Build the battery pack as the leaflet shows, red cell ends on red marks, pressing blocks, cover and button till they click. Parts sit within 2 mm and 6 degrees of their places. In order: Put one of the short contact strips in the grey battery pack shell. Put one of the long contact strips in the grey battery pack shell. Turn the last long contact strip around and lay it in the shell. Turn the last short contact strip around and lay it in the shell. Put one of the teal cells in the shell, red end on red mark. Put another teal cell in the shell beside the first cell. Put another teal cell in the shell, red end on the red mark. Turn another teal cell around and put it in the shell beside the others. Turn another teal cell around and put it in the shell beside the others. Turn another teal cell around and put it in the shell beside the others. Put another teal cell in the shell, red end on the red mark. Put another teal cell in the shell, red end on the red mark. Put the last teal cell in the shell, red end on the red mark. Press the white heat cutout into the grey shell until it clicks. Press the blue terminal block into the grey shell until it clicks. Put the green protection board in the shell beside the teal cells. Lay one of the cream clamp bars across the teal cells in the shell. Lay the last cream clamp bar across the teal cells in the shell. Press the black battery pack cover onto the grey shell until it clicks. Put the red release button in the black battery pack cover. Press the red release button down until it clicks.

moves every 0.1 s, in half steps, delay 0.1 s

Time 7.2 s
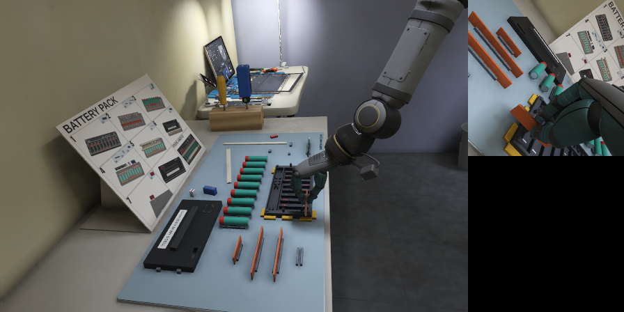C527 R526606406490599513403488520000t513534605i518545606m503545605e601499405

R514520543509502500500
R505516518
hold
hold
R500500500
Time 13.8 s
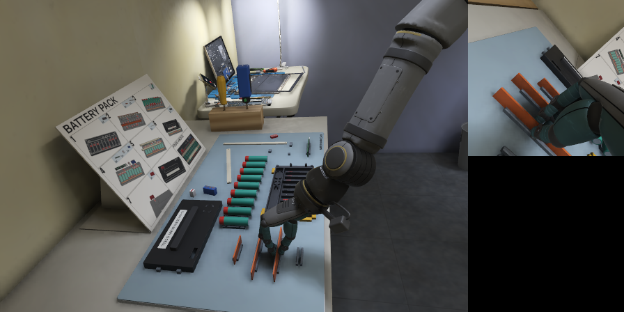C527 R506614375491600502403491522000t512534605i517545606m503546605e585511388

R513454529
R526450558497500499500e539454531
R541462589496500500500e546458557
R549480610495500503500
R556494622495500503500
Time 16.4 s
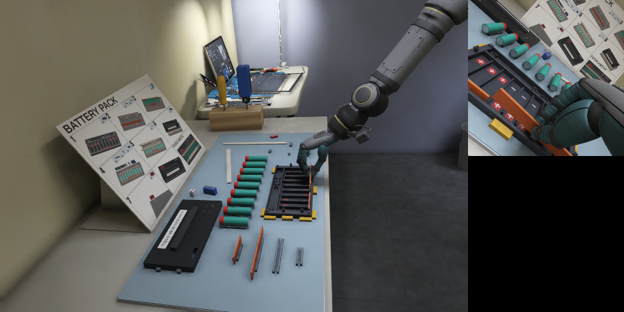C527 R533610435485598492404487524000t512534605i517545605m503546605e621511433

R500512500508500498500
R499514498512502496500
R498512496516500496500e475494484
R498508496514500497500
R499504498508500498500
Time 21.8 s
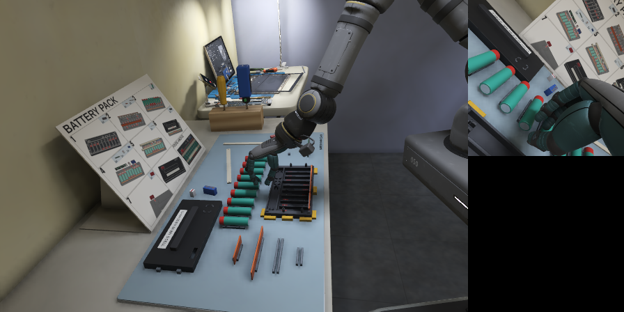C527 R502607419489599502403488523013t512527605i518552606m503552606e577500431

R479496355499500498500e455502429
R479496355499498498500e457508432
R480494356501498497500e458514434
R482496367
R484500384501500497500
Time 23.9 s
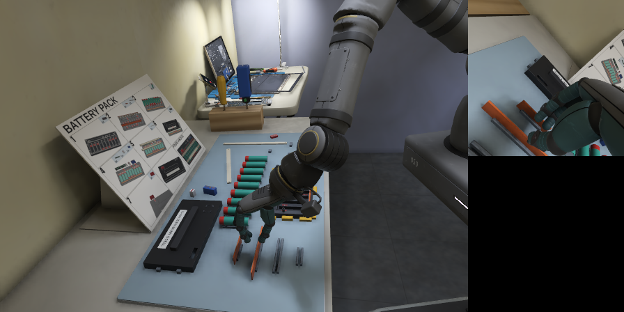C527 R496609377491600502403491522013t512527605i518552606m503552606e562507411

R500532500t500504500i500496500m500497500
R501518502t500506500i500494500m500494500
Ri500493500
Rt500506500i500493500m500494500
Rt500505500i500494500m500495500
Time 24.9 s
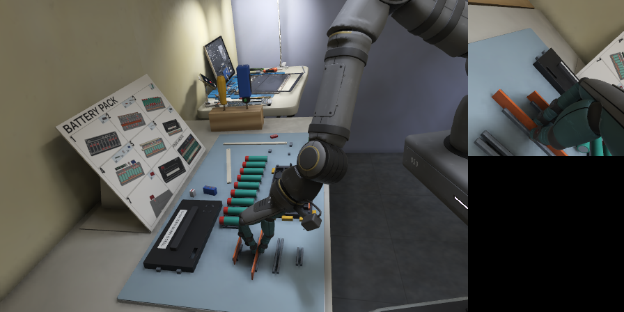C527 R496614377492600502403491522000t512532605i517543606m503544605e560509410

R500498500
R500486500
R501470502500496500500
R502458508500482500500e528468519
R504454520500462500500
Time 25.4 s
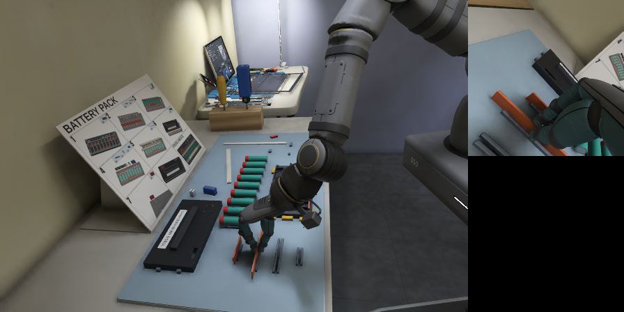C527 R496611377492600502403491521000t512531605i518542605m503543606e562506411

R509462534497436499500
R514474547496414497500
R519488553495402496500
R522496559497396495500
R522498559497394495500
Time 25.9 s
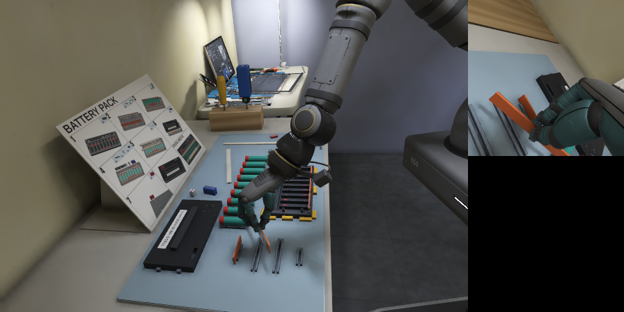C527 R499605385494600496406493468000t512531605i518542605m503543606e571503428

R521498561497394495500e516550589
R520498559497394495500e502552563
R519500558498396496500
R518500556500396496500
R518500556500396496500
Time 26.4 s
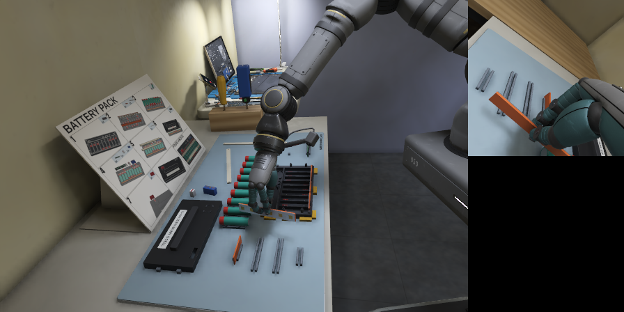C527 R503605397502600493456494410000t512531605i518542605m503543606e571514441

R518500556502394495500
R520500555503394494500
R519500553503394494500
R521500552504396495500
R521502552504396495500
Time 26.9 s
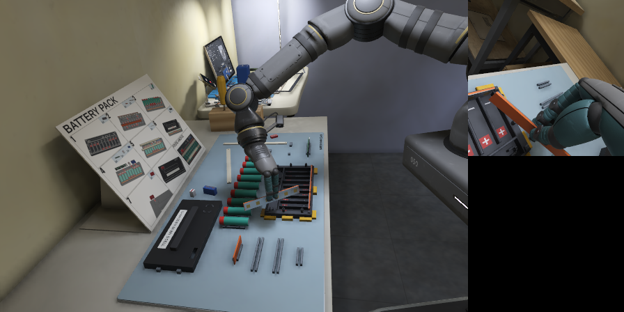C527 R508605409509600498532496405000t512531605i518542605m503544606e562526438

R521502552505396497500t502512496i499498499
R520504551506394499500
R521506548506398499500
R515512537506412499500
R510518524506432499500
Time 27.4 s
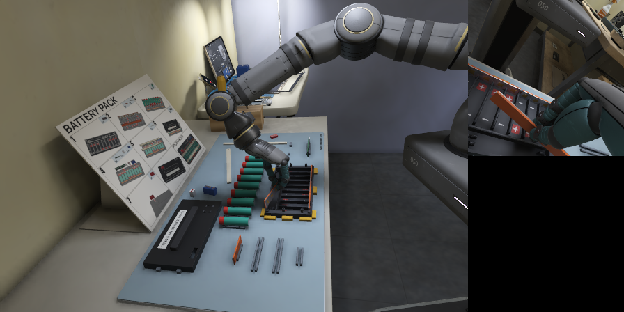C527 R513605421507599508589498454000t512532605i517542605m503544606e556530431

R505516513504458500500
hold
R501502502500494500500
hold
hold
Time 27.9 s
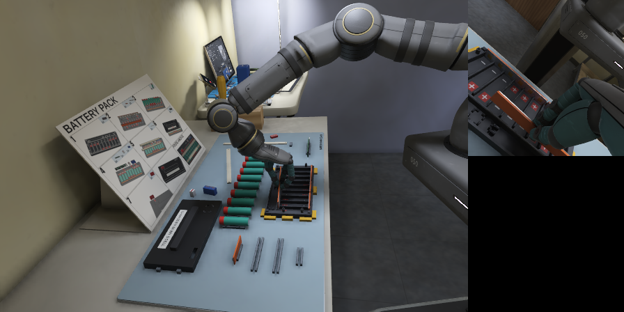C527 R513608423504599512597498477000t512532605i517542605m503544606e556530429

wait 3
R501500497
hold
hold
R500498500
hold
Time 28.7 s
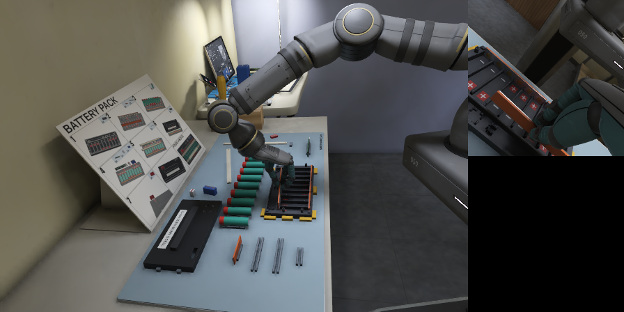C527 R514608423505599511597498477000t512532605i517542605m503544606e556530429

hold
R501502502500502500500
R501506502499506503500
R501510502497510504500
R498510501497508504500
R496508502
R496508502496502502500
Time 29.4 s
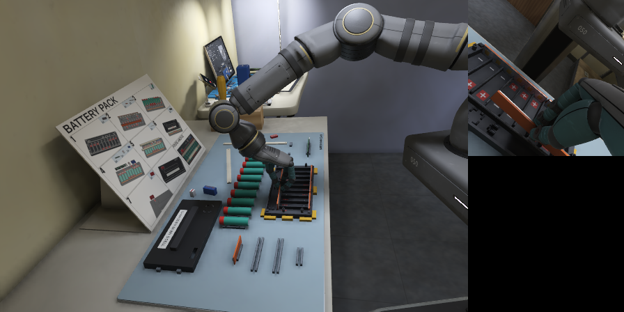C527 R513609423503599510596499473000t512532605i517542605m503544606e556530430

R498510501495500503500
R500512500493500504500
R500512500488500504500
R500512504484500504500
R500508504486500503500
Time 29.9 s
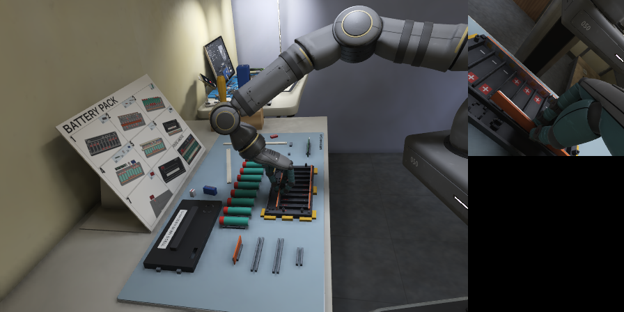C527 R513612423501600505596500473000t512532605i517542606m503544606e557532432

hold
hold
hold
Rt501507498i500498499m500498499
Rt500501500i500499500m500499500
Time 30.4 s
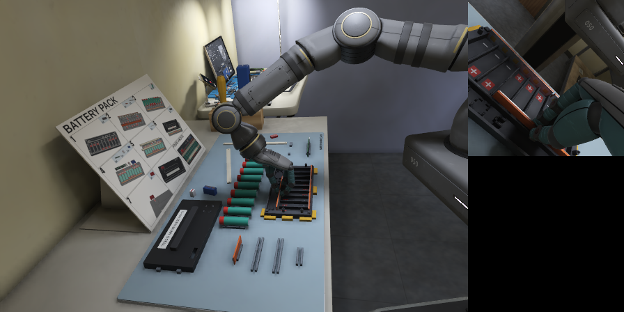C527 R513613423500600500596500473000t512532605i517543606m503544606e557532433

Rt500499500i500501500m500501500
Rt500499500i500502501m500502500
Rt500499500i500503501m500503500
Rt500498500i500504501m500503500
Rt501494499i500512500m500507500
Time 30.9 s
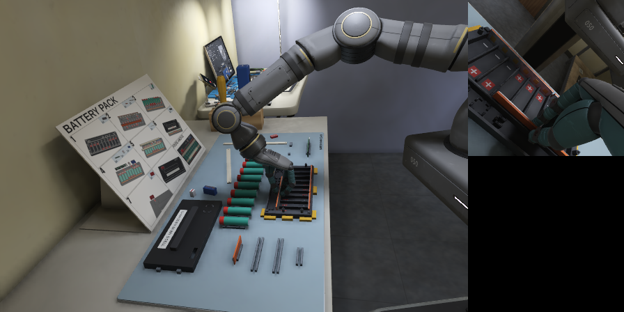C527 R513613423500600500596500473004t512529606i518545606m503547606e557532433

Rt501496499i500511500
Rt501498499
Rt500501500i500501499
Rt500501500
Rm501500499
hold
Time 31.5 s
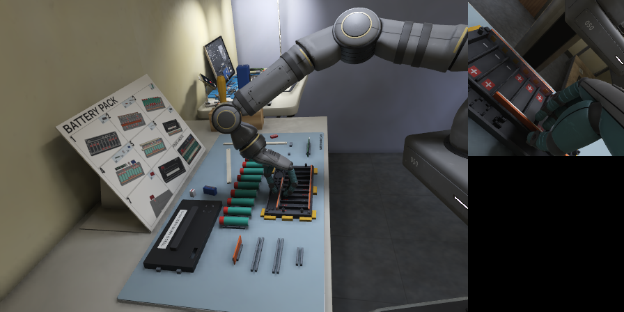C527 R513613423500600500596500473013t513526605i517552605m503552605e557532433

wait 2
R500486500
R499472498500504500500
R493462488499518498500
R485464476499536498500
R477474465499562498500
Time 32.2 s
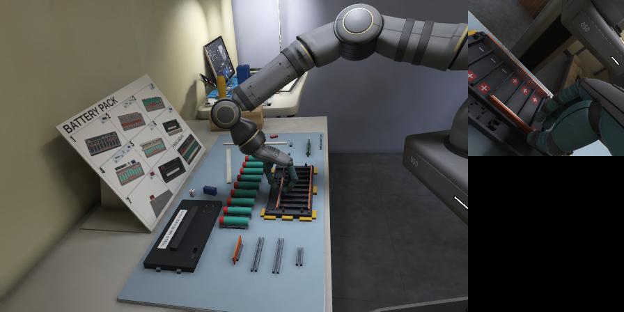C527 R512608422501600500595499467013t513527605i517552605m504552605e558530433

R473486458499584498500
R471494454496598497500
R470496452496602497500
R468498453496602500500
R468498453496602500500
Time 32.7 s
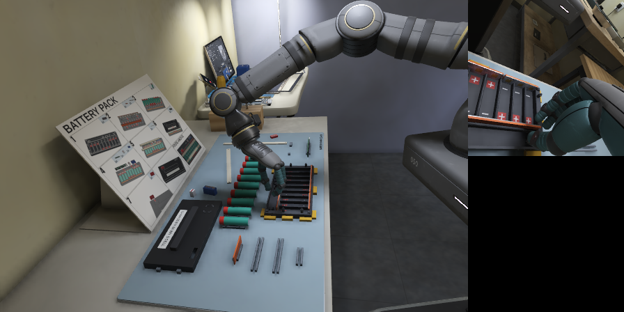C527 R507606412502600498556498417013t513527605i517552605m504552605e561528437

R470498452496604500500
R470498452496604500500
R472498451496604500500
R470500452496602502500
R471500454496602502500
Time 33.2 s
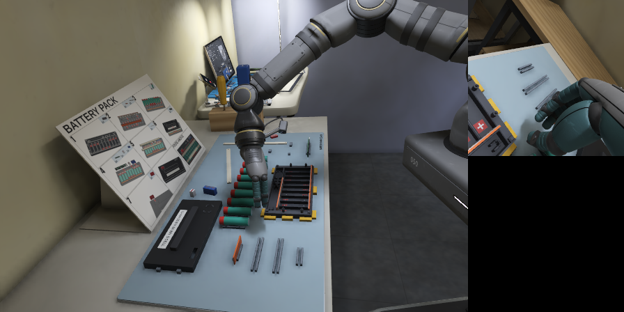C527 R500606402500600496483496402013t513527605i517552605m504552605e568518440

R472500451496604502500
R472500451496604502500
R474500451497604504500
R472502451499602503500
R471502450499602503500
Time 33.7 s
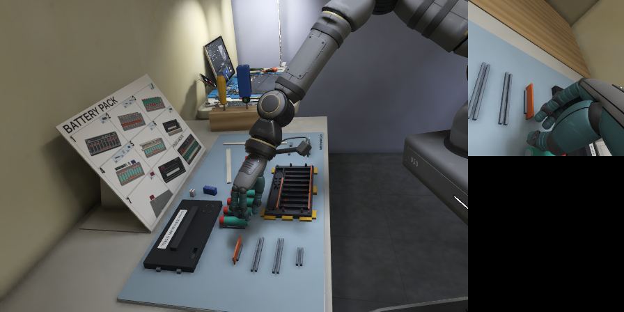C527 R493606391495600496419494442013t513527605i517552605m504552605e569507430

R471502450502602504500
R470500452503600505500e483478332
R475502461503586505500
R483508473502568504500
R494510485503542501500
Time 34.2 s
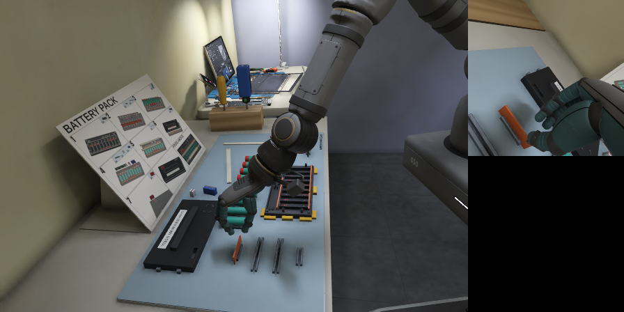C527 R487606382492600500401492509013t513527605i517552605m504552605e564503400

hold
hold
hold
hold
R499518503
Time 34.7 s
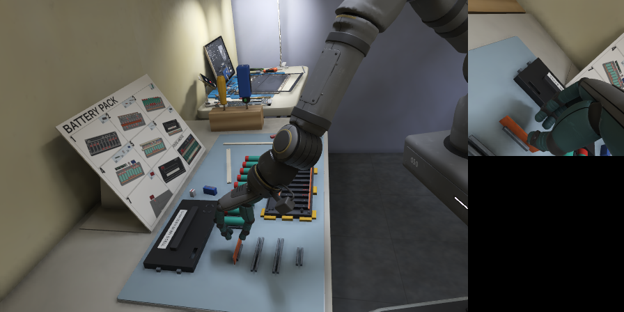C527 R487608380492600502403491522013t513527605i517552605m504552605e564504398

R498536505500498500500
R498542505
R499532503t500503500i500497500m500498500
Rt500505500i500495500m500496500
R500506500t500505500i500495500
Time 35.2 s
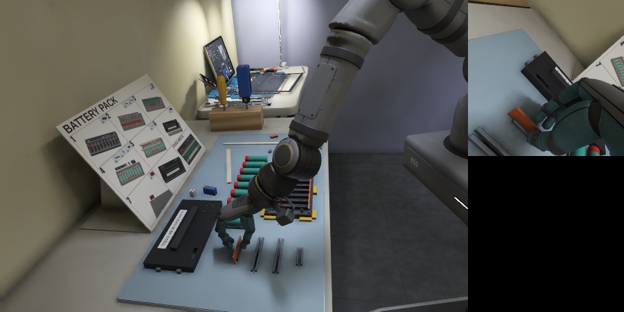C527 R486614381492600502403492521009t513529605i517550606m504551605e560508398

Rt500505500i500494500m500496500
Rt500505500i500494500m500496500
Rt500505500i500495500m500496501
Rt500500499i500498499m500496500
Rt500503499i500497499m500499500
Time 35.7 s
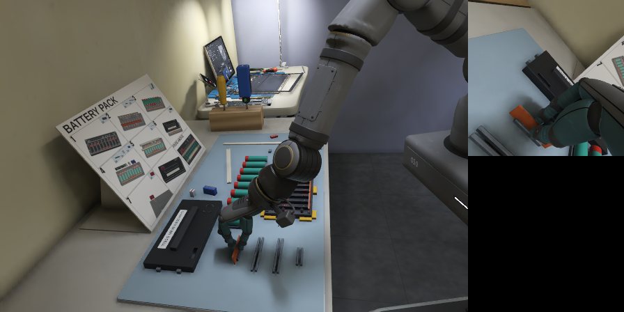C527 R486614381492600502403491521000t513532605i518545606m504545606e560508398

Rt500508498i500494498m500499499
Rt501512497i500495498m500499499
hold
Rt501510496
hold
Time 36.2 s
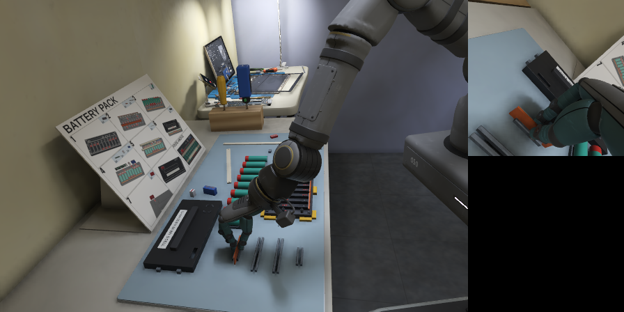C527 R486614381492600502403491521000t513532605i518543606m504545605e560508398

hold
R501486502
R502470504500502500500
R507454517500518500500
R515450533502538499500
R525462552504564498500
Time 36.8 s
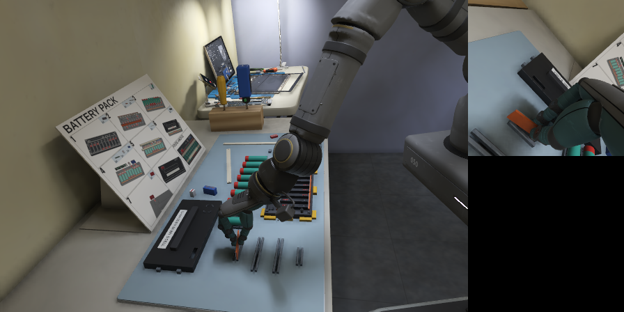C527 R487609382492600503404491527000t512532605i518542605m504545605e564504397

R533480566503586496500
R537492573503600496500
R536500576503604494500
R537500578503606494500
R537502578503606494500
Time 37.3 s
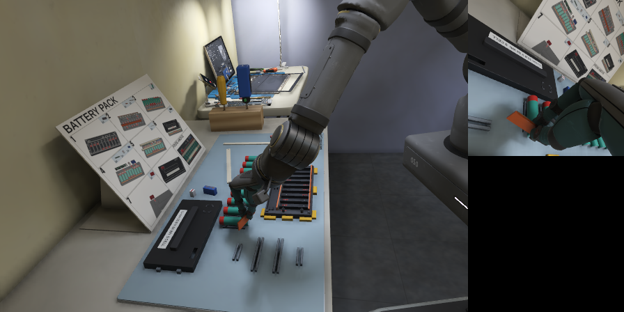C527 R494605397497600508440492580000t512532605i518542605m504546605e563505396

R537500578502606495500
R537500578502606495500
R538500580499606494500
R538502580499606494500
R539502581499606494500t503510497i499498499m500497498
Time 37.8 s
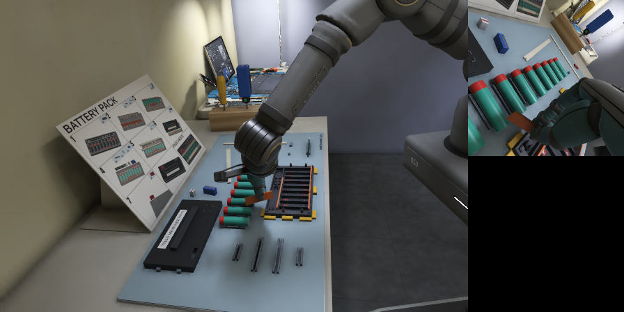C527 R502605413507600506514493599000t512532605i518542605m504546605e557513401

R539500581497606495500
R536500581497604495500
R536500581495604496500e490548584
R538500580496604497500e500548602
R539500581495604498500e513544611
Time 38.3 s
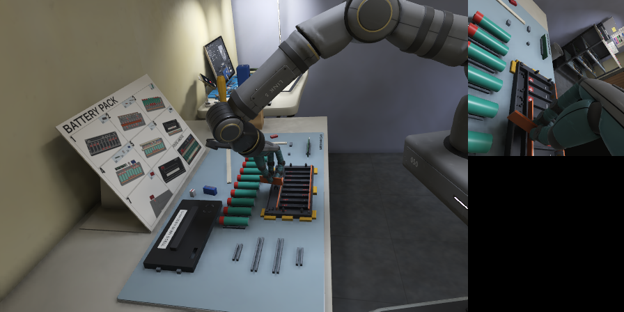C527 R510606430512599496580493559000t512532605i517542605m504545605e554523417

R539502581495604498500e524546609
R539506577495602498500e535546608
R528512557496586500500e535544592
R519518535497566499500e532540569
R508514516498540501500
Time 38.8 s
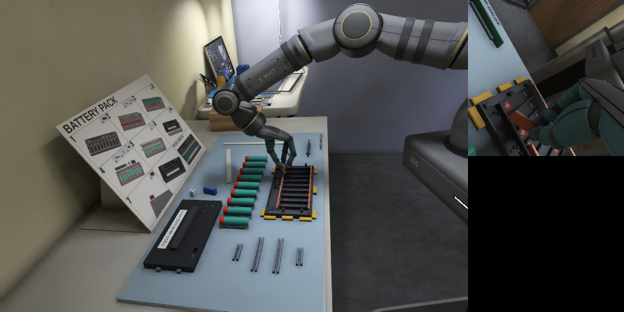C527 R518607445505599486599493490000t512532605i517542605m504545605e560533438

hold
hold
hold
R499502498500500500500
R502506499504508500500
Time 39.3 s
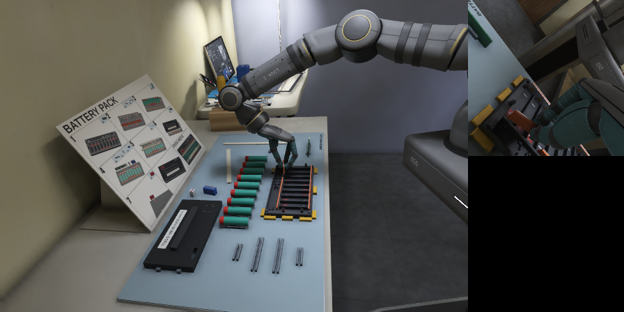C527 R518608446503599485597493477000t512532605i517542605m504545605e561534440

R502510499508516498500e506506508
R502510499511520499500e509506513
R499510498508516498500
R496506500
R496508500503502501500
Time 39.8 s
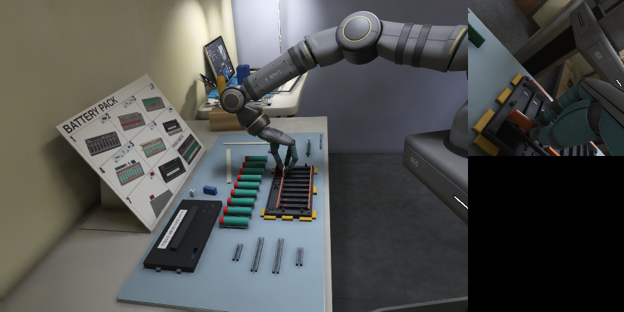C527 R518611446503599490594494467000t513532605i517542605m504545605e562535442

R498510501504500500500
R500512500510500497500
R501510497516500496500
R498506496516500496500
R499502498
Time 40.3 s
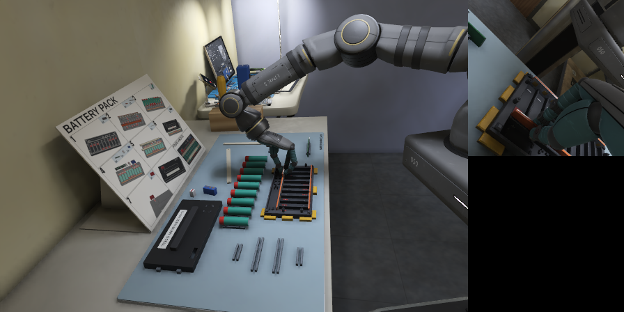C527 R518613446505600498594495466000t513532605i517542605m504545605e561536440

hold
hold
Rt502508498i500498499m500499499
Rt501502500i500499500m500499500
Rt500499500i500501500m500501500
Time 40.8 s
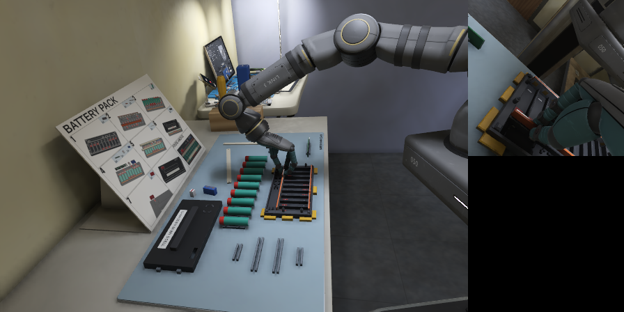C527 R518613446505600500594495466000t512532605i517543606m504545605e560536440

Rt500499500i500502501m500501500
Rt500498500i500502501m500502500
Rt500498500i500504501m500503500
Rt501495499i500509500m500507500
Rt501497499i500511500m500505500
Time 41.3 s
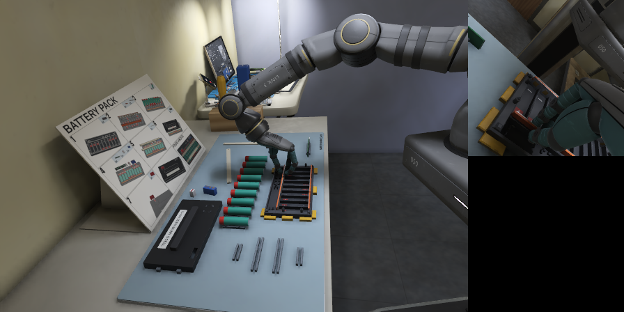C527 R518613446505600500594495466007t512528605i517546606m504549605e560536440

Ri500506499
hold
hold
Rm500500501
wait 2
R500484500
R499472503500498500500t500497500i500503500m500503500
R492462511501484502500t500495500i500505500m500505500
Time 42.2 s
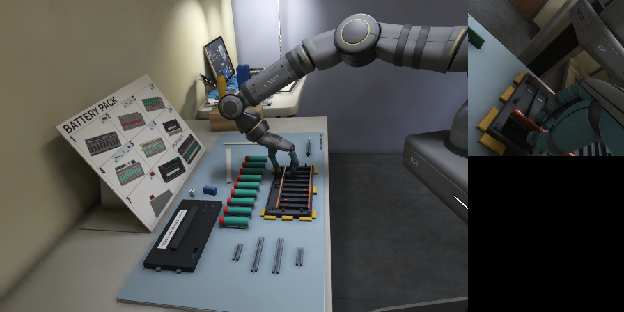C527 R518612446505600499594495466013t513526604i517552605m504552606e561535440

R484466525501466502500
R475474534501442502500
R472486542501424502500
R469492544501412502500
R468496546499406503500
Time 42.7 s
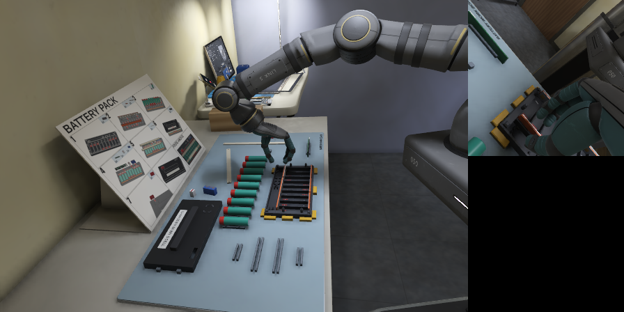C527 R514606452503600501600497501023t513522604i517557605m504557606e558533436

R466498547499406503500
R466498547499406503500
R466498547501406502500
R466498547499404503500
R466500547498404501500
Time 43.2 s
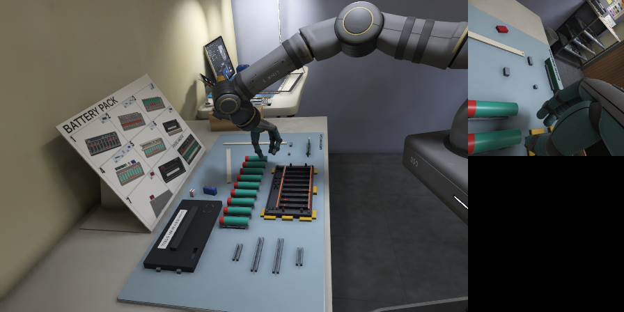C527 R507606463501600501576498565023t513522604i517557605m504557606e560527436

R468502546498408501500
R474508536498422501500
R482512525499440503500
R490510515498464501500
hold
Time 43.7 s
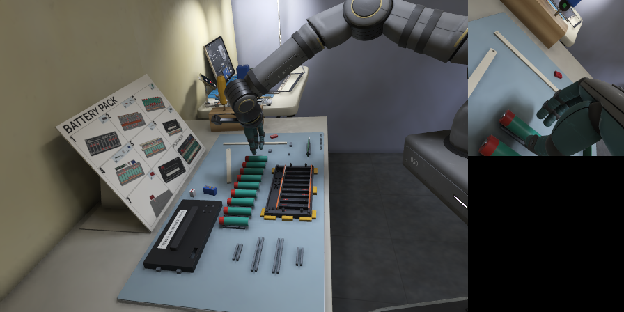C527 R501607471501600500526500596023t513522604i517557605m504557606e565522439

R498500501500494500500
hold
hold
R501518502
R502536504
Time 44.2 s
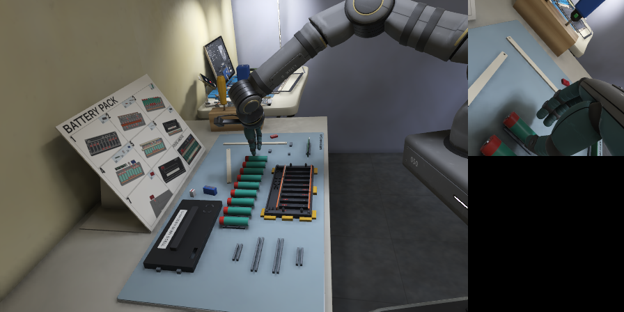C527 R501608471501600500522500598023t513522604i517557605m504557606e565521439

R501542502
R499532503t500503500i500497500m500496500
R500518500t500505500i500495500m500494500
Ri500495500
Rt500502500i500494500m500494499
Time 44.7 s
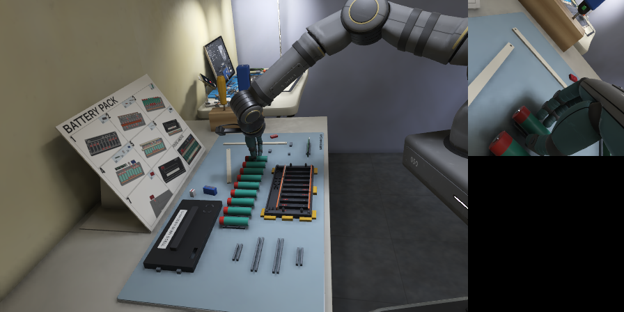C527 R501614471501600500522500598017t513524604i517554605m504553606e563525440

Rt500499500i500494500m500499499
Rt500504499i500498499m500498499
Rt500510498i500496498m500498499
Rt501515496i500494497m500496499
hold
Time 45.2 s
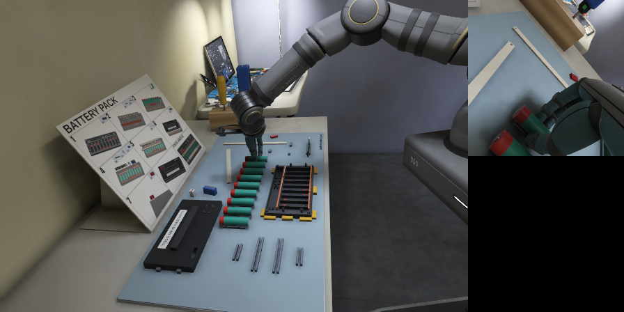C527 R501614471501600500522500598014t513525605i517552605m503552605e564525440

Ri500492497m500494498
hold
hold
R500484500
R501470497
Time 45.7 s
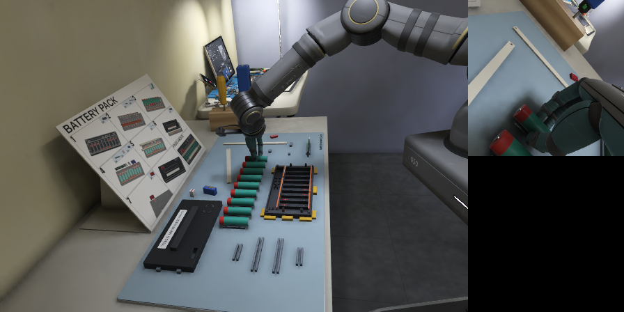C527 R501614471501600500522500598013t513525604i518551605m503551606e564525440

R518454486502500499500
R536450470503500496500
R557460454508500494500
R569478443509500491500
R578494438510500488500
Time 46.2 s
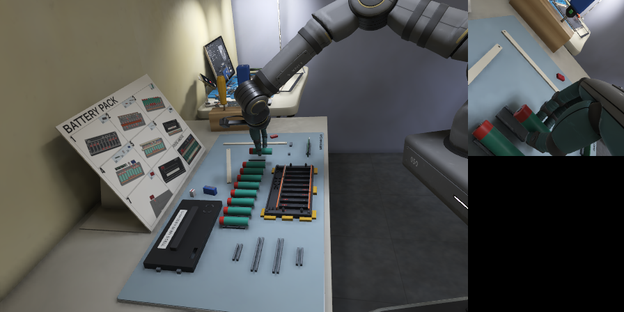C527 R507606466502600503521497598013t513525604i518551605m503551606e568514437

R580500437509500486500
R579504435510500485500
R575508437511502487500
R556514452508502489500
R535518472507502492500
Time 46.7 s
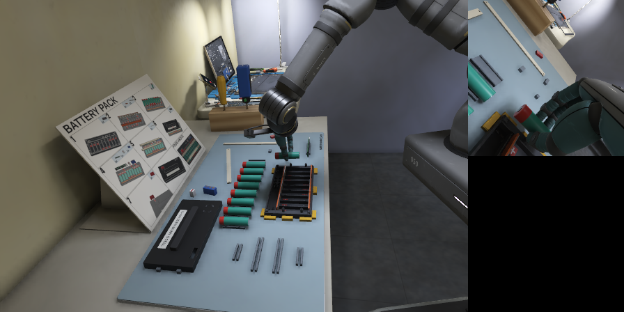C527 R524606453511599511521487597013t513525604i518551605m503551606e570507432

R514516488503500494500
hold
hold
hold
hold
